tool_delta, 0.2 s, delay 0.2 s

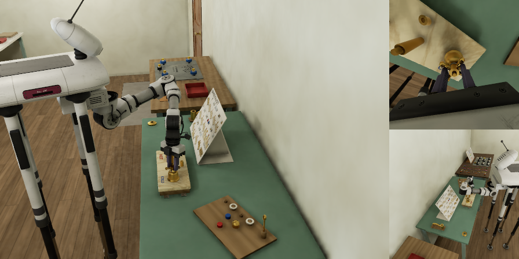R -128 914 1353, -6 100 -8, 79 0 -61, 30. Base. Camera 1027, -1 47 88, 100 3 0

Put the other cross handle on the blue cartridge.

R500500500500500500514 B500500500
